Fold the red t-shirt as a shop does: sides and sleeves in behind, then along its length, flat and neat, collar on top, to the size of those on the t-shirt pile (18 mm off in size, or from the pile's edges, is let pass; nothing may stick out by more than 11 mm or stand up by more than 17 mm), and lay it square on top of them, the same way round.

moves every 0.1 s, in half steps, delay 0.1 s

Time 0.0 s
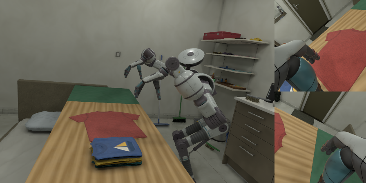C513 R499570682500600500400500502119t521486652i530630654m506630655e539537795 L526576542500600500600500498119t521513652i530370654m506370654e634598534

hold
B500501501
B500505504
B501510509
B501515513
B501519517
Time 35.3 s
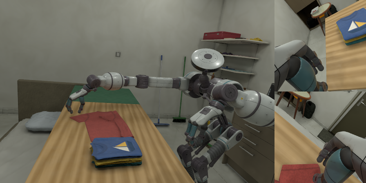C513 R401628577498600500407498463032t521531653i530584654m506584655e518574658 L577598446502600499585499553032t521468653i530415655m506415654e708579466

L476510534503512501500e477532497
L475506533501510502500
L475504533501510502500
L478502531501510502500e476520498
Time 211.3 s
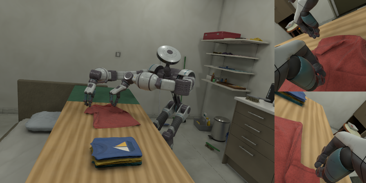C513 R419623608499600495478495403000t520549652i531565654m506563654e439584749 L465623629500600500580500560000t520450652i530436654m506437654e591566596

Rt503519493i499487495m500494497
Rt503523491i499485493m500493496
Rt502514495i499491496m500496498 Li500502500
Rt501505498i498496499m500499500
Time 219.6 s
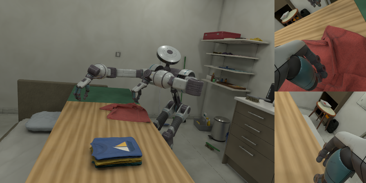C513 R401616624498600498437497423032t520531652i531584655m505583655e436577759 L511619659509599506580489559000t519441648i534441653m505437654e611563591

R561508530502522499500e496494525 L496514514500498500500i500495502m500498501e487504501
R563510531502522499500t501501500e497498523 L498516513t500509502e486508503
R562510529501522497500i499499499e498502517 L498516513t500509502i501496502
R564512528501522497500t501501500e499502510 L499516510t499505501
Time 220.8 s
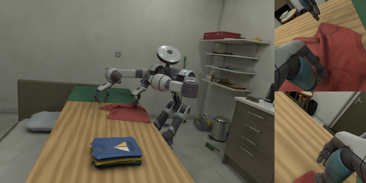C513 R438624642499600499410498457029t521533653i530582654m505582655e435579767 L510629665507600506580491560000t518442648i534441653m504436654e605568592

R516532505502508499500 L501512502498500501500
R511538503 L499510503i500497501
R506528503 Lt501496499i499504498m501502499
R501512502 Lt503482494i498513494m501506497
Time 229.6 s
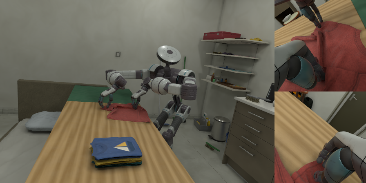C513 R445635644496600498407496462024t521536653i530582654m506580654e436585766 L510636666503600502580496560000t517439648i530444652m506434655e604572592

Rt500497500
hold
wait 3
R500502500
R500506500
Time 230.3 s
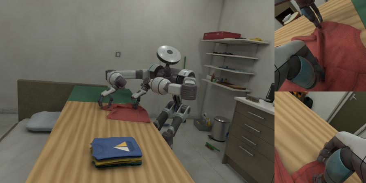C513 R445635644496600498407496462036t521530653i530586654m506587654e436585766 L510636666503600502580496560000t517439648i530444652m506434655e604572592

R498510501
R498512501
R498510501
R500508500e500496500
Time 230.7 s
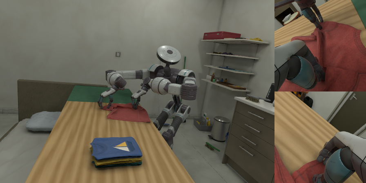C513 R445636645496600498407496462036t521530653i530586654m506587654e436586766 L510636666503600502580496560000t517439648i530444652m506434655e604572592

hold
R498506501
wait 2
R500506500t500501500m500499500
Rt500504500i500497500m500496500
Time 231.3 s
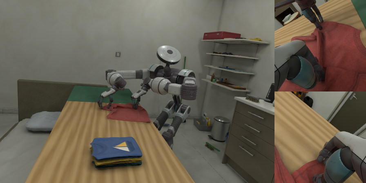C513 R445637645496600498407496462035t522530653i530586654m506587654e436585766 L510636666503600502580496560000t517439648i530444652m506434655e604572592

R503506501
R503506501499500503500t500504500i500497500m500496500
R503506501t500504500i500497500m500496500
R504506502499500503500i500497500m500496500
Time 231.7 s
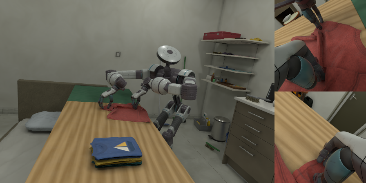C513 R446637645496600498407495463028t521534653i530583654m506582654e436585766 L510636666503600502580496560000t517439648i530444652m506434655e604572592

R504506502498500504500t500503500i500497500m500496500
R503506501498500505500t500503500i500497500m500496500
R503506501t500503500i500497500m500496500
R501506502t500503500i500497500m500496500
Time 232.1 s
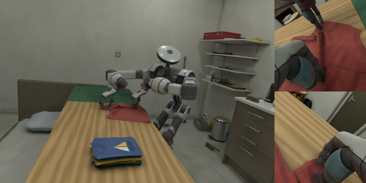C513 R447636645494600497408493462020t521537653i530579654m506577654e436586767 L510636666503600502580496560000t517439648i530444652m506434655e604572592

R501506502499500503500t500503500i500497500m500496500 Lm501515493
R501506502t500503500i500497500m500496500
Rt500503500i500496500m500496500
Rt500503500m500496500
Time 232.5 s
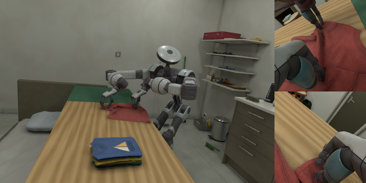C513 R447636645492600497408492463012t521541653i530575654m506572654e436586767 L510636666503600502580496560000t517439648i530444652m505435655e604572592

Rt500503500i500496500m500496500
Rt500503500i500496500m500496500
Rt500503500i500496500m500496500
Rt500503500i500496500m500495500
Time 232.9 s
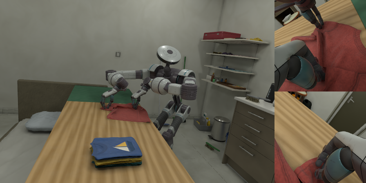C513 R447637645492600497408492463003t521544653i530570654m506567654e436586767 L510636666503600502580496560000t517439648i530444652m505435655e604572592

Rt500503500i500496500m500495500
Rt500503500i500496500m500496500
Rt500503500i500495500
Rt500503501i500495500
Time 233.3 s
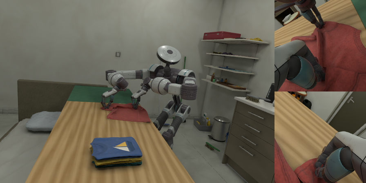C513 R447637645492600497408492463000t521548653i530566655m506561655e436586767 L510636666503600502580496560000t517439648i530444652m505435655e604572592

Rt500504500i500495499
Rt500505500
Rt500507500
Rt501509497i499494498m500497499
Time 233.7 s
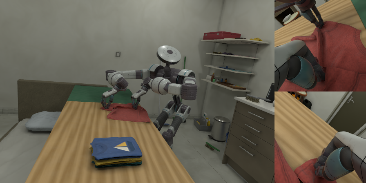C513 R447636645492600497408492463000t521549654i530564655m506561655e436586767 L510636666503600502580496560000t517439648i530444652m505435655e604572592

Rt503522491i499484494m500493496
Rt505533484i498475489m501489494
Rt505535483i498473487m501490494
Ri497475488
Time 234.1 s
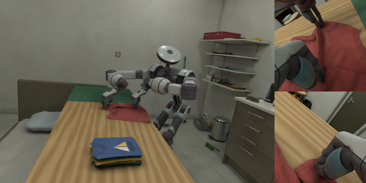C513 R447637645492600497408492463000t521553653i531562655m506558653e436586767 L510636666503600502580496560000t517439648i530444652m505435655e604572592

hold
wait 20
R497500499
R495496498501500497500
R494492497502500495500
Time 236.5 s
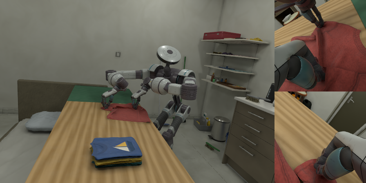C513 R447637645492600497408492463000t520553653i531562655m506558653e436586767 L510636666503600502580496560000t517439648i530444652m505435655e604572592

R494488497502500495500
R495488498502500496500
R497490499502500496500
R497494499
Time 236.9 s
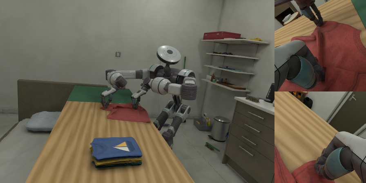C513 R446634645496600498407496462000t520553653i531562655m506558653e436585767 L510636666503600502580496560000t517439648i530444652m505435655e604572592

hold
Rt501498501i499499500m500505502
Ri499502500m500507502
Rt501499500
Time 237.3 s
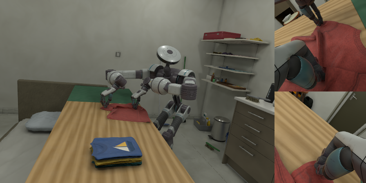C513 R446634645497600499407496462000t521552653i530564655m506560654e436585766 L510636666503600502580496560000t517439648i530444652m505435655e604572592

hold
Rt502507498i500495498m500499499
Rt502511497i500492497m501497498
Rt502508498i500494498
Rt502503499i499497499m500499500
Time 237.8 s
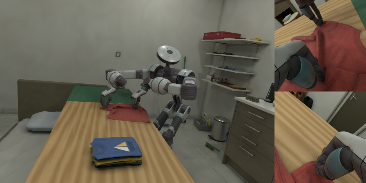C513 R446634645497600499407496462000t520553653i530565655m506564654e436585766 L510636666503600502580496560000t517439648i530444652m505435655e604572592

Rt501500499i500499499m499500500
hold
hold
Rt501503499i500497499m501499500
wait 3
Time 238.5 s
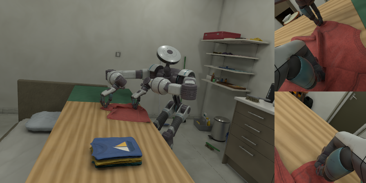C513 R446634645497600499407496462000t520551652i531565655m506563654e436585766 L510636666503600502580496560000t517439648i530444652m505435655e604572592

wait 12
Ri499498499
hold
hold
hold
hold
hold
hold
R499502498t501500500i501500500m500501500
R496502498t501491500i501509501m499510500
R494502497501500497500t500479501i501519502m500518501
R491500496t500477500i499518500m500521500
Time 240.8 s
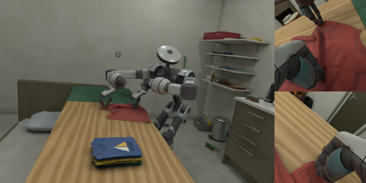C513 R445634645497600499407496462003t521546653i531571655m506570654e436585766 L510636666503600502580496560000t517439648i530444652m505435655e604572592

R489500497i499515499m500515500
R489502497i499507499
R491502496502500499500t501498500
R491502496501500497500
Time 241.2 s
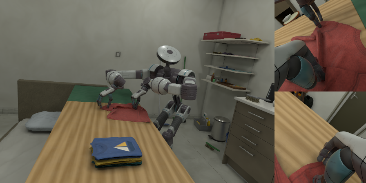C513 R443634644498600499407498462040t521527652i530588655m506588655e436585766 L510636666503600502580496560000t517439648i530444652m505435655e604572592

R494500497t501501501
R495500498
R497500499
hold
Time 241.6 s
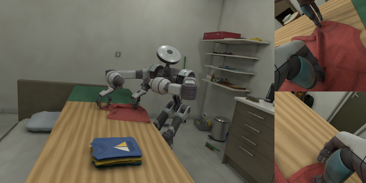C513 R442634644499600499407499462040t521528653i530588655m506588655e436585766 L510636666503600502580496560000t517439648i530444652m505435655e604572592

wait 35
R499504498
R500508500e499494498
R500510500502500499500e499494498
R500510500
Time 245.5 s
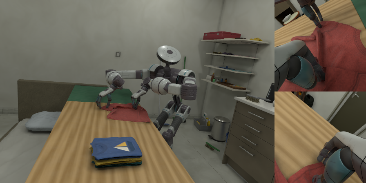C513 R442635644499600499407499462040t521528653i530588655m506588655e436585766 L510636666503600502580496560000t517439648i530444652m505435655e604572592

R500510500
R500510500
R500506500
hold
hold
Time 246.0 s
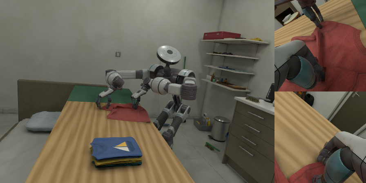C513 R442637644500600500407500462040t521528653i530588655m506588655e436585766 L510636666503600502580496560000t517439648i530444652m505435655e604572592

hold
R503506501t500503500i500497500m500497500
R504506502t500506500i500493500m500494500
R506506503t500509500i500491500m500491500
R506506503t500505500i500494500m500495500
R506506503t500505500i500494500m500494500
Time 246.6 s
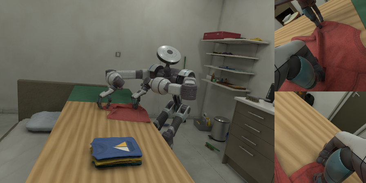C513 R443637644500600500407500462026t521534654i530581655m506581655e436585766 L510636666503600502580496560000t517439648i530444652m505435655e604572592

R506506503499500503500t500505500
R506506503t501506499i500495499m500497499
R505506502t502519494i500487496m500493497
R503506501t503525491i499483494m500491496
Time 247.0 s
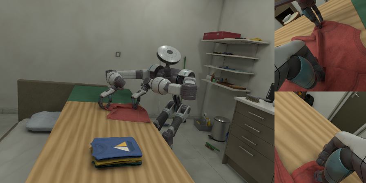C513 R445637645499600500407499463014t522540653i530574654m506576654e436585766 L510636666503600502580496560000t517439648i530444652m505435655e604572592

Rt501515495i500490497m500494498
Rt500506499i500496499m500499501
Rt500503500i500497500m500502502
Rt500501500i500498500
Rt500499501i500498500
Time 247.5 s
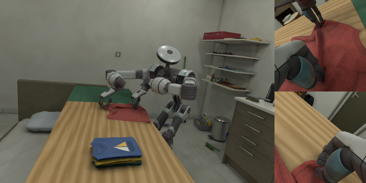C513 R445637645499600500407498462001t522548651i530570654m506571653e436585766 L510636666503600502580496560000t517439648i530444652m505435655e604572592

Rt500498501i500499500
Rt500497501m500500501
hold
hold
Rt500497501i500500501
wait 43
Rt500505499i500495498m500497499
R503502501t501516495i499488495m500493498
Rt503527489i499481492m501490496
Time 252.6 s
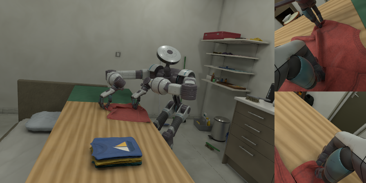C513 R445637645499600500407498462002t522547652i530569655m506570654e436585766 L510636666503600502580496560000t517439648i530444652m505435655e604572592

Rt504530487i499479491m501491496
R500502500i499478490m501493496
Rt504530487
Ri502477490m500493497
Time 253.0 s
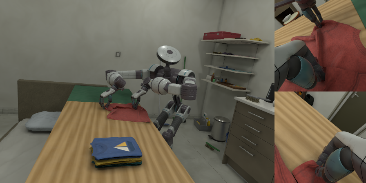C513 R445637645499600500407498462000t521549652i527569654m506565652e436585766 L510636666503600502580496560000t517439648i530444652m505435655e604572592

R500502500t505530486
Rm500492496
Rt503530486i497477489
Ri496477490
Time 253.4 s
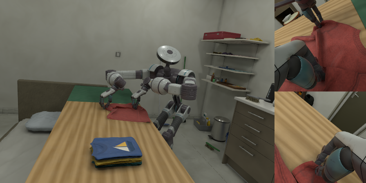C513 R445637645499600500407498462000t523550652i533568655m506564652e436585766 L510636666503600502580496560000t517439648i530444652m505435655e604572592

Ri494478490m501493497
hold
hold
R494494497
R489486493t503530486
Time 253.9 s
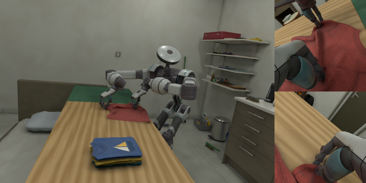C513 R445637645499600500407498462000t523551652i536566654m506564652e436585766 L510636666503600502580496560000t517439648i530444652m505435655e604572592

R482484489
R477488488 L501504497
R472492484
R469494481
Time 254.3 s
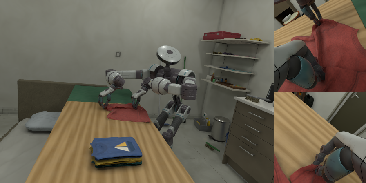C513 R442635643499600500407499462000t523551652i536566654m506564652e436584765 L510636666503600502580496560000t517439648i530444652m505435655e604572592

R466498480e501494493
R461498481e501494493 L502504499
R459498480e501496490 L503504498
R459498480499500498500e501496486
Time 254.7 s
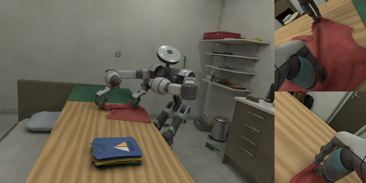C513 R435634639499600500407499462000t523551652i536566654m506564652e436584763 L510636666503600502580496560000t517439648i530444652m504435655e604572592

R460498479m501492496e501496486
R461498481e502498487 L502504499
R465500483e502498487
R472500486
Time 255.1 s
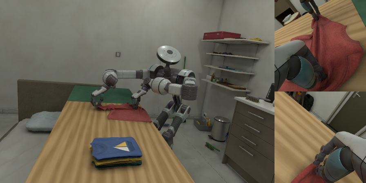C513 R428633635500600500407500462000t523550652i536565654m506564652e436583761 L510636666503600502580497560000t517439648i530444652m504435656e605572592

R482500492
hold
hold
hold
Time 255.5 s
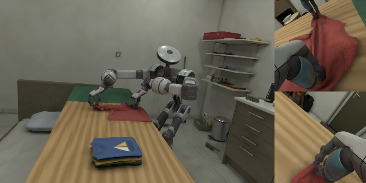C513 R424633633500600500407500462000t523550652i536565654m506564652e436583760 L510635665503600502580497560000t517439648i530444652m504435655e605572592

L502506499
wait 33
R491502496
R483502491
R477502488 L502506499
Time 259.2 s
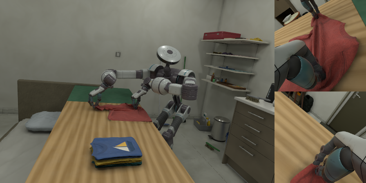C513 R424633633500600500407500462000t523550652i536565654m506564652e436583759 L510635665503600502580497560000t517439648i530444652m504435655e605572592

R474500487 L502504496
R472500484
R470500483
R466502480 L502504499
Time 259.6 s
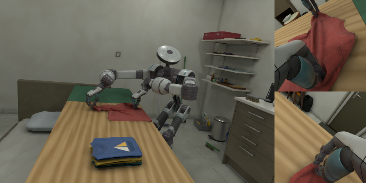C513 R419633630500600500407500462000t523551652i536565654m506564652e437583757 L511636665503600502580496560000t517439648i530444652m504435656e605572592

R464502481 L502504496
R461500481e503492477
R460500479 L503504498
R460500479 L504504500
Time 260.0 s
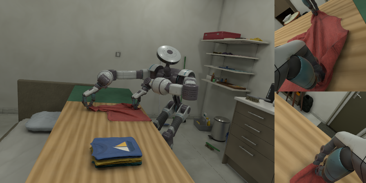C513 R412634626500600500407500462000t523550652i536565654m506564652e438583753 L511636665503600502580496560000t517439648i530444652m504435655e606572592

R463502480 L503504498
R463500480 L503504498
R466500480 L503504498
R470500483 L503502498
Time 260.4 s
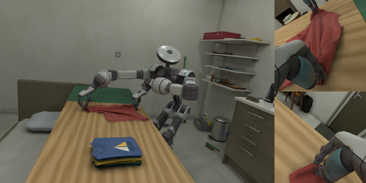C513 R405633622500600500407500462000t523551652i536565654m506564652e439583749 L511636664503600502580496560000t517439648i530444652m504435656e607572591

R473500485 L504502500
R479500487
R481500490e502492487 L503502501
R488500495 L502502499
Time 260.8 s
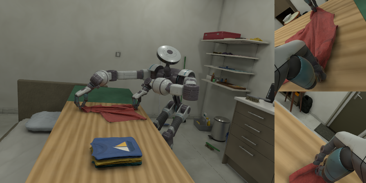C513 R399633619500600500407500462000t523551652i536565654m506564652e440583745 L512636664503600502580496560000t517439648i530444652m504435656e607572591

hold
hold
hold
hold
